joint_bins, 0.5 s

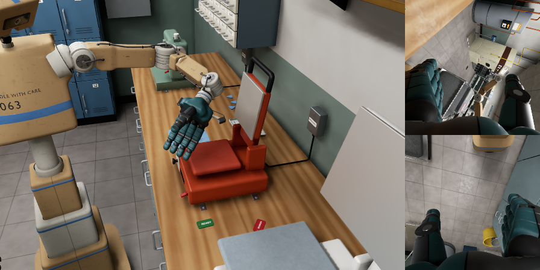R joints 55 16 60 18 -114 -81, 662 -241 214, 0 0 -100, 0 100 0, 156, tips 0 -96 181, 43 93 184, 14 93 184, -14 93 184, -43 93 184. L joints -2 83 84 -33 66 -63, 501 463 356, 48 -77 -42, 48 -17 86, 156, tips 0 97 180, 43 -93 183, 14 -93 183, -14 -93 183, -43 -93 183. Torso joints 690. Camera 1400 131 1002, -75 36 -55, 44 90 -1

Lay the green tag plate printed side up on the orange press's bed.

128 128 128 128 128 128 255 128 128 128 128 128 128 128 128 128 128 128 128 128 128 128 124 115 125 127 121 132 255 128 128 128 128 128 128 128 128 128 128 128 128 128 128 128 128
